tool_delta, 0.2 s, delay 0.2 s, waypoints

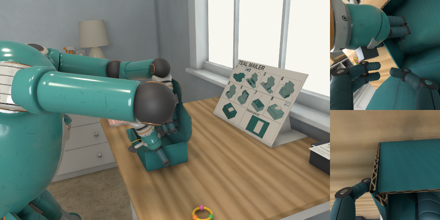R -33 508 843, 36 92 14, -33 -1 94, 8, tips 0 -12 128, 12 13 129, -12 12 129. L 3 402 849, 14 90 -42, 29 36 89, 17, tips 0 18 130, 12 -16 131, -12 -17 131. Base. Camera 524, -2 34 94, 100 7 0

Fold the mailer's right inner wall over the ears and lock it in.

R501500500500501500493t500513495i500485490m500484489 L492492533499499503499t500500500i500500500m500500500 B500500500
